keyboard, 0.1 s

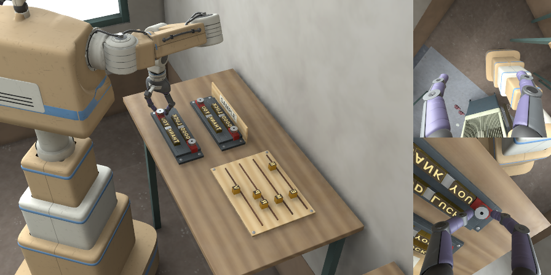R -171 1197 1447, 0 100 0, -90 -1 44, 32, tips 0 -25 146, 0 24 146. L -698 963 1661, 0 100 0, 96 0 -28, 126, tips 0 75 146, 0 -74 147. Base. Camera 1239, 0 68 73, 100 0 0

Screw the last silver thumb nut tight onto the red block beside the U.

R> a1 q11 index 0 1 1
